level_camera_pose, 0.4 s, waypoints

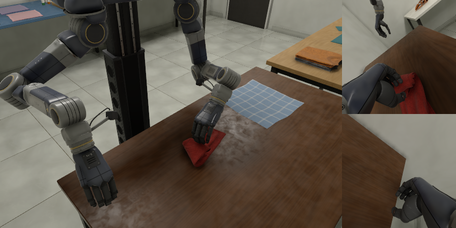R -182 583 441, 0 100 0, 59 0 -80, 28, tips 15 25 124, 21 69 125, 4 68 125, -12 69 122, -28 71 109. L 102 643 731, -9 99 -12, 63 14 76, 22, tips 15 -28 124, 21 -66 125, 4 -65 125, -13 -65 121, -28 -67 109. Base. Camera 835, -1 59 81, 100 1 0
R455646360500600500559500420028t500500500i500500500m500500500r500500500l500500500 L525661433491599488563514576022t500500500i500500500m500500500r500500500l500500500 B500500500

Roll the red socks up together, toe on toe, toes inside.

Rl499500500 L517658425515599508582483555022l500501500
